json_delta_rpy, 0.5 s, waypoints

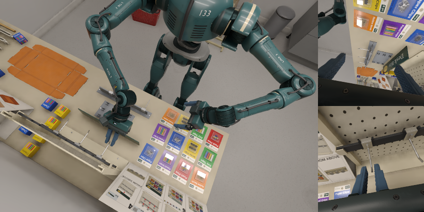R 683 -51 179, 70 -1 -71, 0 -100 1, 16. L 428 166 189, 1 -64 -77, 100 1 0, 110. Base. Camera 739 137 878, -39 -11 -91, -46 88 9

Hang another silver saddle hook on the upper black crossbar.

{"right": {"position": {"x": -132.1, "y": 11.8, "z": -31.7}, "rotation": {"roll": 0.0, "pitch": -0.9, "yaw": 0.1}, "grip": 0.30}, "left": {"position": {"x": -0.1, "y": 0.1, "z": -0.1}}}
